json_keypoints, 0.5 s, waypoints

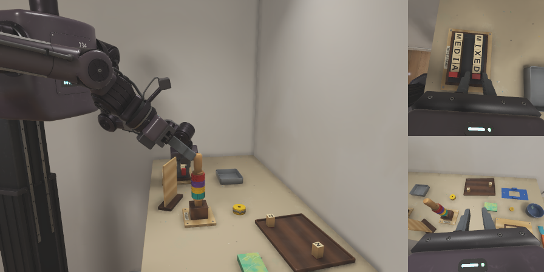R 496 -104 289, 61 42 -67, 57 -82 0, 27. L 315 397 57, -19 45 -87, 92 38 0, 27. Base. Camera 689 -700 475, -24 94 -23, 97 25 0
{"right": {"points": [422.5, -154.3, 369.0, 482.6, -84.3, 288.7, 509.2, -122.8, 288.7]}, "left": {"points": [337.4, 343.2, 162.0, 336.7, 406.0, 57.2, 293.5, 388.1, 57.2]}, "base": [0.0, 0.0, 0.000]}

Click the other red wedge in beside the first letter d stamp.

{"right": {"points": [422.6, -154.5, 368.9, 482.7, -84.6, 288.6, 509.3, -123.1, 288.6]}, "left": {"points": [338.1, 340.9, 213.4, 353.5, 407.4, 109.8, 292.8, 391.2, 109.4]}, "base": [0.1, -0.1, 0.000]}
